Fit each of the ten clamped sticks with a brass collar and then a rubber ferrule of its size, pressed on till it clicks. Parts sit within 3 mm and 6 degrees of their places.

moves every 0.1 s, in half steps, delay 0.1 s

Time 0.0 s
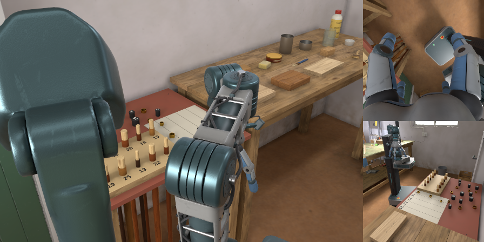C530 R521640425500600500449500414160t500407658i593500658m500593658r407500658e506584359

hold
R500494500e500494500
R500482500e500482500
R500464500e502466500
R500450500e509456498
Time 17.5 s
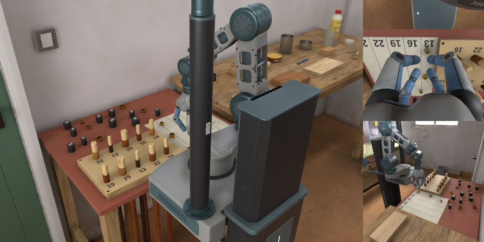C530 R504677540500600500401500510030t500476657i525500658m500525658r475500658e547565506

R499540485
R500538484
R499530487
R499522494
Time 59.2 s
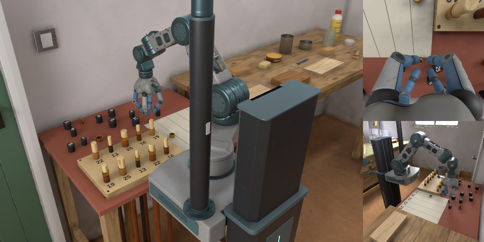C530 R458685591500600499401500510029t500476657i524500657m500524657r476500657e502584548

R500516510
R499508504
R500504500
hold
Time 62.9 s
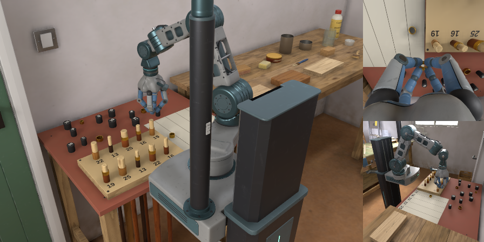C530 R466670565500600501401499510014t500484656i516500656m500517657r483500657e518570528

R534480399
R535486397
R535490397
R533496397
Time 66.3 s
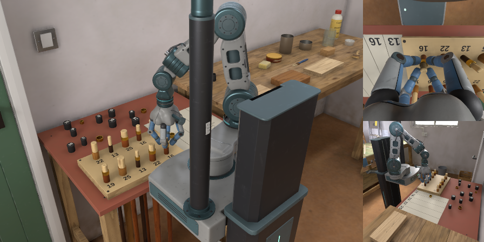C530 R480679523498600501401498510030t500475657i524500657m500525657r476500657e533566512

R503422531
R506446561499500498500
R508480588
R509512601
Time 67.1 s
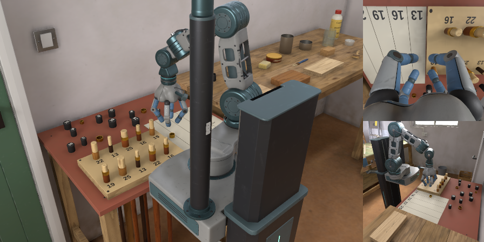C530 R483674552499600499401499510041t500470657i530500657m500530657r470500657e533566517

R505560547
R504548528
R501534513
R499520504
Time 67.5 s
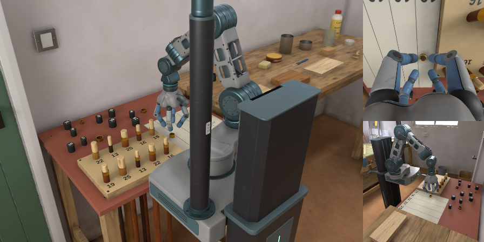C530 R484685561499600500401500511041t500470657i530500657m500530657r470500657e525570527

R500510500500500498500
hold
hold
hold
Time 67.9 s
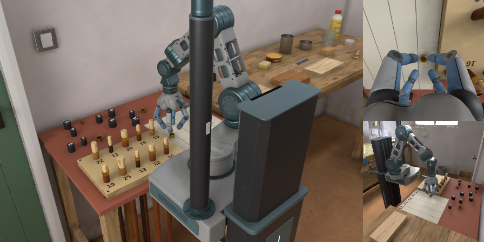C530 R484687561500600500401500510041t500470657i530500657m500530657r470500657e523571528

R500526498t500505500i495500500m500496500r504500500e494514507
R502548499
R502550499t500505500i495500500m500496500
R500536498t500505500i495500500m500496500r504500500
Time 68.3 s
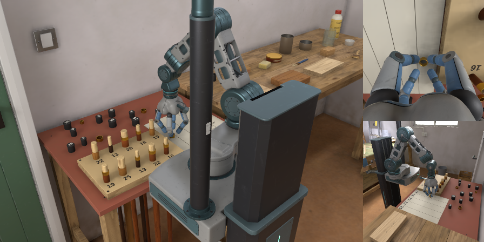C530 R484694561500600500401500510033t500475657i525500657m500526657r474500657e520574531

R500520498t500505500i495500500m500496500r504500500
Rt500505500i495500500m500496500
Rt500505500i495500500m500496500r504500500
R500498502t500505500i495500500m500496500r504500500
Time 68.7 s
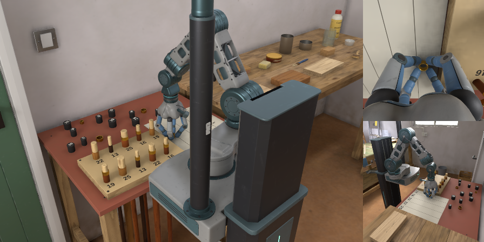C530 R485697561500600500401500510024t500480657i521500657m500523657r477500657e519575532

R500482502t500503500i495500500m500496500
R498460500t500504498i494500497m500494497r505500498
R494432499t500512493i482500490m500482490r517500491
R490414498t500519489i472500482m500471483r528500483
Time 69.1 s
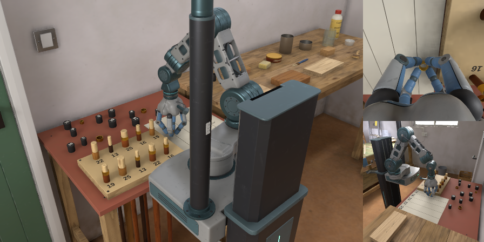C530 R484691561500600500401500511020t500482658i518500658m500521657r479500657e521574530

R478408497t500520488i470500480m500469481r531500481
R465412492r530500481
R443428489m500469481
R429448485m500469480
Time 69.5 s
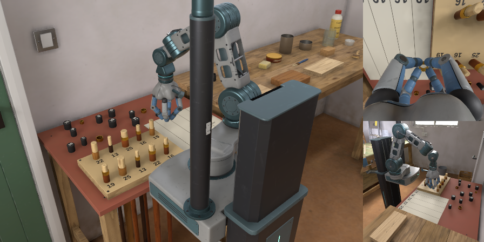C530 R477671559500600500401500511017t500484656i516500657m500520657r480500657e527568523

R428478485
R439502488
R461514491
R479514495
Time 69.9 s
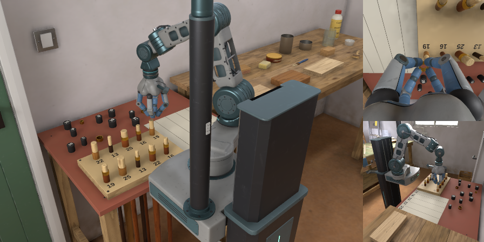C530 R465669557501600500401501510017t500484656i516500656m500520657r480500657e520569525

R490510498
hold
R498502500
hold
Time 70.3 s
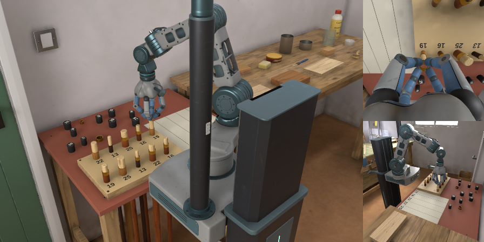C530 R463671556500600500401500511017t500484656i516500656m500520657r480500657e517569526

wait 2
R504504499501500502500
R509508498503500505500
R507512497
R502516499
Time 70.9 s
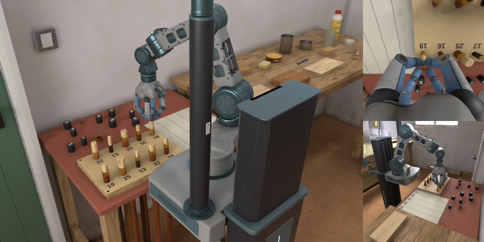C530 R464672556498600501401498511017t500484656i516500656m500520657r480500657e519569525

R500528500
R500538500t500518490i472501482m499469480r530501481
R500538500i472501482m499468480r530501481
R500532500i472501482m499468480r530501481
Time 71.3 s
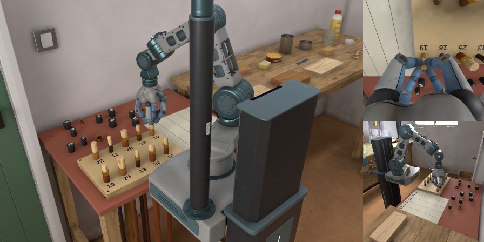C530 R464678556498600501401498510017t500484656i516500656m500520657r480500657e516570526

R500522500i472501482m499469480r530501481
R500514500i472501482m499468480r530501481
Ri472501481m499468479r530501480
R500502500i472501481m499468479r530501480
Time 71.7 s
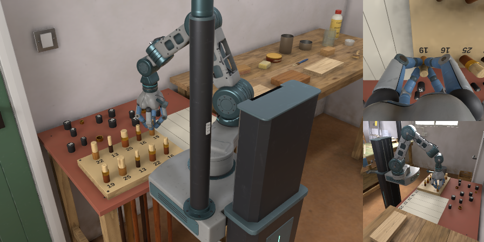C530 R464683556498600501401498510017t500484656i516500656m500520657r480500656e514572528

Ri472501482m499468480r530501481
Ri472502482m499469480r530501481
Ri472502482m499469480r530502481
Rt500509496i485501492m499483492r516501492
R500500500t500499500i500500499m500499500r500500499
Rt500498500i502500500m500502500r498500500
R500500500t500496500i504500500m500504500r496500500
R500486500t500489500i512500500m500510499r490500500
R500464500t500487500i514500500m500513499r487500500
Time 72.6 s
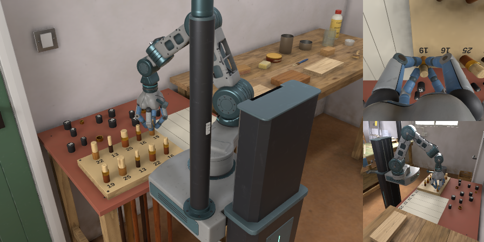C530 R464683556498600501401498510024t500480657i520500657m500524657r476500657e514572528

R498438508i510500500m500507500r493500500
R495420519t500496501i504500501r498500501
R488430542m500499501
R479458571e483518529
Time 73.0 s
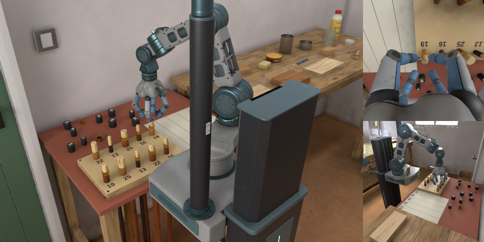C530 R463668560498600501401498510045t500468657i531500657m500532657r468500657e519569526

R474490592499500498500e462530548
R476512601
R473526598
R473532596
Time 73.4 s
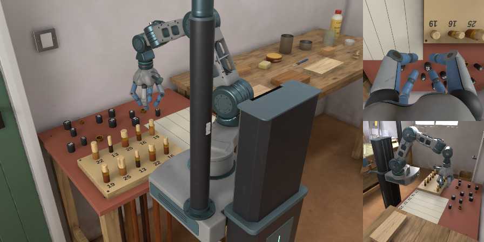C530 R459668577499600500401499511044t500469658i531500658m500532658r468500658e513573534

R475536595
R474542592
R474546591
R474548591502500500500
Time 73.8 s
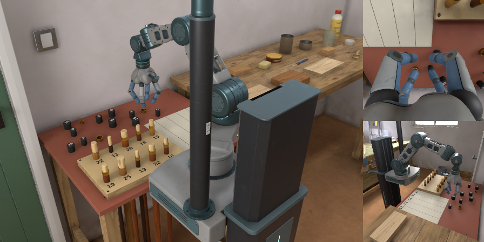C530 R453676599499600500401499510044t500469658i531500658m500532658r468500658e500585550

R478546583
R479544571502500499500
R485536554
R490528535
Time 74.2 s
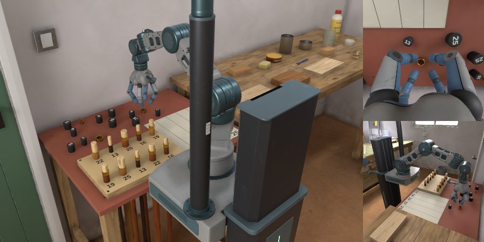C530 R449684612500600499401500510044t500469658i531500658m500532658r468500658e493593559

R495518519
R496510509
R497504503500500500500
hold
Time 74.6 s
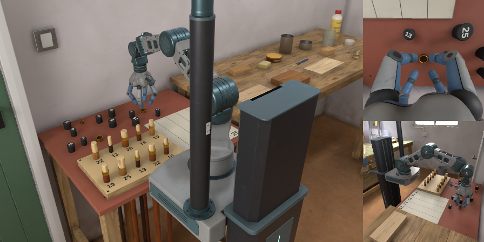C530 R448688616500600500401500510044t500469658i531500658m500532658r468500658e490598563

hold
hold
hold
R500526498t500506500i494500500m500495500r505500500
R502548499
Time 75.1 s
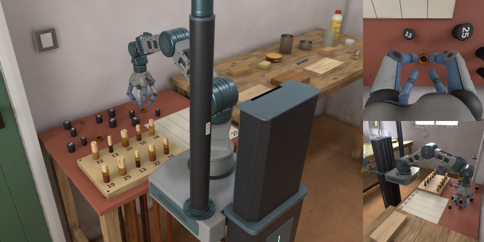C530 R448688616500600500401500510044t500469658i531500658m500532658r468500658e490599563

R502552499t500506500i494500500m500495500r505500500
R502538499t500506500i494500500m500494500r506500500e501522506
R500520498t500506500i494500500m500495500r505500500
Rt500506500i494500500m500494500r506500500
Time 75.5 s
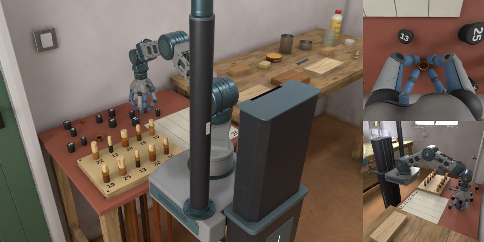C530 R449697616500600500401500510031t500476658i524500658m500526658r474500658e489602564

Rt500506500i494500500m500495500r505500500
R500500500t500502499i498500499m500498499r501500499
R499482496t500509495i487500493m500487493r513500493
R495460486t500516490i475500485m500475485r525500485
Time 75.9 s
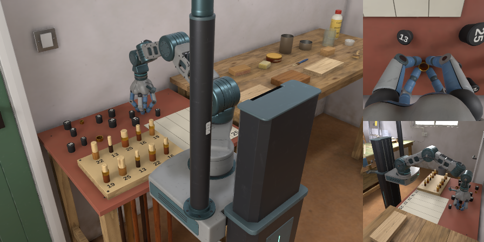C530 R449697616500600500401500510024t500480659i521500659m500523659r477500658e490603564

R484442455t500522487i468500479m500467479r532500480
R473438424t500520488i469500480
R465446403t500519489i470500481
R465456397m500468480
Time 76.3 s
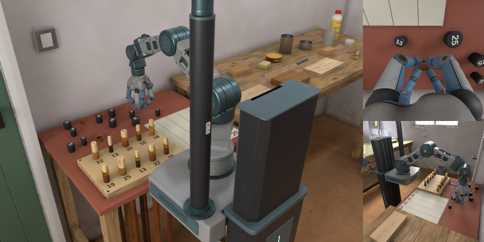C530 R446687607500600500401500510020t500483656i518500657m500522657r479500657e491595558

R463466395
R462468392
R460472390e498474446
R461476388
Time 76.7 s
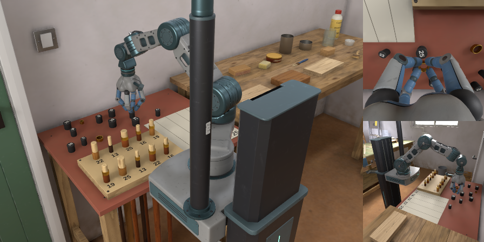C530 R438679586500600501401500511020t500483656i518500657m500522657r479500657e491585546

R463478388
R462480390
R460482390
R460484390
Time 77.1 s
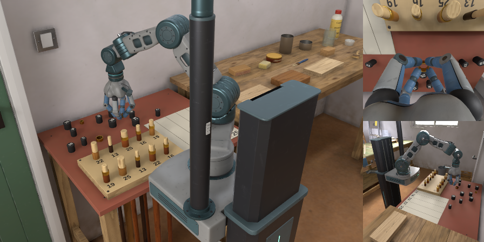C530 R430675563500600501401500511020t500483656i518500657m500522657r479500657e490580535

R460486390
R462488390
R463490388
R464490391
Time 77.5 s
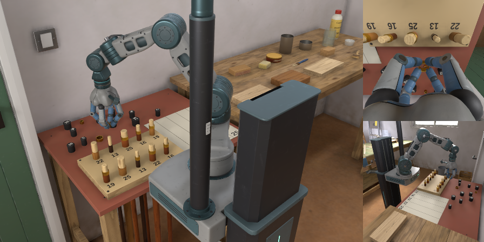C530 R421671537500600500401500511020t500483656i518500657m500522657r479500657e485577524

R469494406e481504469
R474498426t500518490i471501481m499467479r531501480
R483502451i471501481m499467479r531501480
R487502468i471501481m499467479r531501480
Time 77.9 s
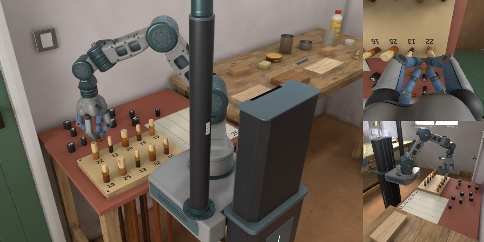C530 R415671519500600500401500511020t500483656i518500657m500522657r479500657e481577518

R493502486i471502481m499467479r531502480
R497502493i471502481m499467479r531502480
Ri471502481m499467479r531502480
Ri471502481m499467479r531502480
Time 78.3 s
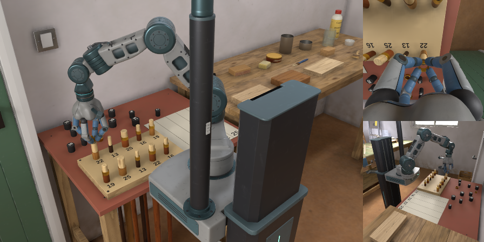C530 R414671516500600500401500511020t500483656i518500657m500522657r479500657e480578517

Ri471502481m499467479r531502480
Ri471502481m499467479r531502480
Ri471502481m499467479r531502480
R502502500500500502500i471502481m499467479r531502480
R504508499501500504500i471502481m499467479r531502480
R506512499503500505500i471502481m499467479r532502480
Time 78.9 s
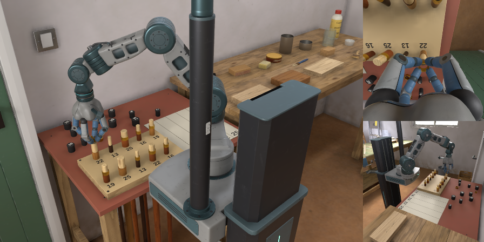C530 R414671516500600500401500510020t500483656i518500656m500522657r479500657e480578517

R504514499i471502482m499467479r532502481
R502520500i471502482m499467479r532502481
R500532500t500518491i471502482m499467479r532502481
R500538500i471502482m499467479r532502480
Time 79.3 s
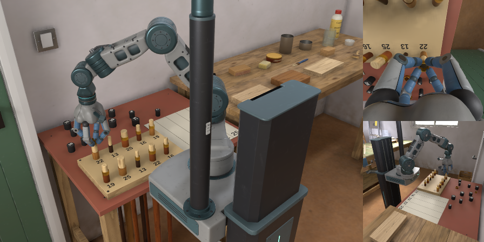C530 R414674516498600501401497510020t500483656i518500657m500522657r479500657e481578517

R500538500i471503482m498467479r532503480
R500528500i471503482m498466478r532503480
R500518500i471503482m498466478r532503480
R500510500i471503482m498467479r532503480
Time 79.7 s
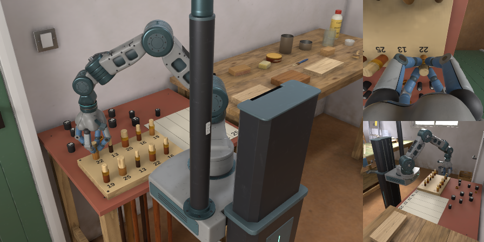C530 R414682516498600501401498510020t500482657i518500657m500522657r479500657e478580517

Ri471503482m498467479r532503480
Ri471503482m498467479r532503480
Ri471503482m498467479r532503480
Ri471503482m498467478r532503480
Rt500514493i478502487m499474485r525502486
Rt500505498i492501496m499491496r509501496
R500500500t500499500i501500500m500501500r499500500
Rt500497500i503500500m500503500r497500500
R500496500t500495500i505500500m500505500r495500500
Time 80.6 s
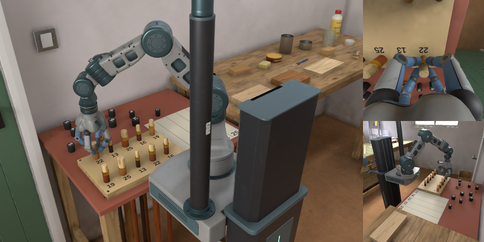C530 R414683516498600501401497510024t500481657i520500657m500524657r477500657e478580517

R502474500t500492500i507500500m500506500r494500500
R499446504m500504500
R492420515m500501500r499500500
R484412531m500499500
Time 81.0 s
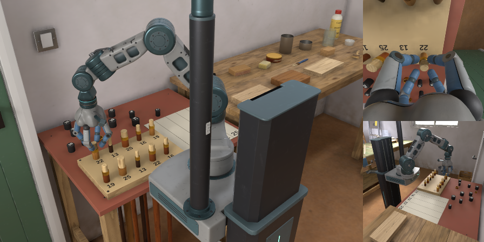C530 R414675516497600501401497510037t500473657i527500657m500529657r472500657e480578517

R471434561r501500500
R461466587
R453494602e462532538
R453510604
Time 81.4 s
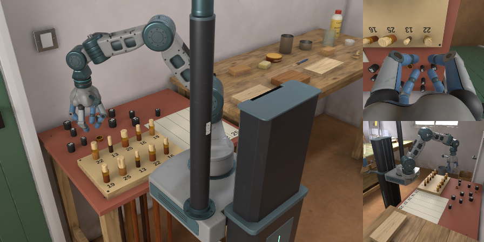C530 R408664530498600501401498510036t500472657i527500657m500528657r473500657e479577521

R455522602
R453530602
R454534600
R456536599
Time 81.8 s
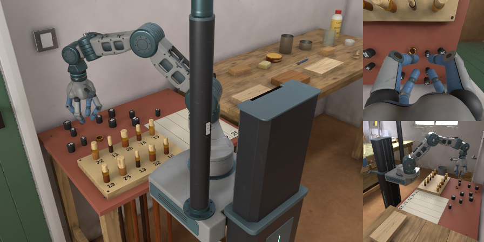C530 R397669554498600500401498510036t500472657i527500657m500528657r473500657e466588533

R454540598
R455544596
R455548596503500503500
R457548593
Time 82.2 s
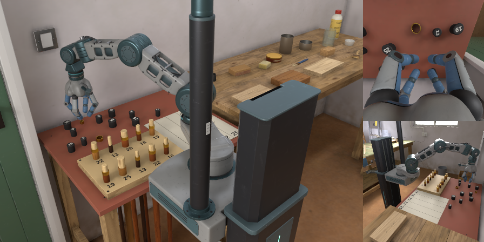C530 R388678574498600501401498510036t500472657i527500657m500528657r473500657e453601542

R460546581
R465542568
R474532547
R485522529
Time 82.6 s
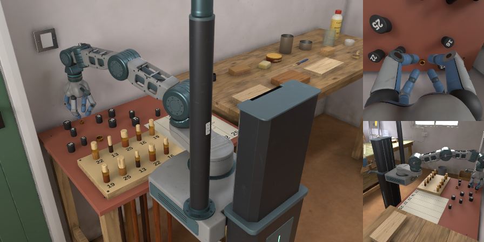C530 R382686588498600501401498510036t500472657i527500657m500528657r473500657e443617547

R492512515
R496508507
hold
hold
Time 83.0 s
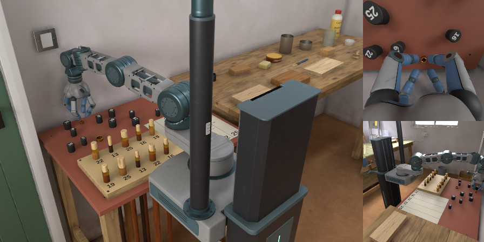C530 R381688590497600501401497510036t500472657i527500657m500528657r473500657e442620547

hold
hold
Rt500504500i496500500m500495500r505500500
hold
Rt500504500i496500500m500495500
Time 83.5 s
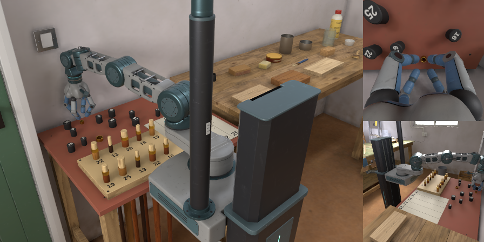C530 R381688590497600502401497510032t500474657i526500657m500526657r475500657e441620547

Rt500501500i497500499m500497499r503500499
Rt500507497i489500495m500489495r511500495
Rt500502500i497500499m500496499r504500499
Rt500505498i492500497m500491496r509500496
Rt500496502i506500503m500505503r495500503
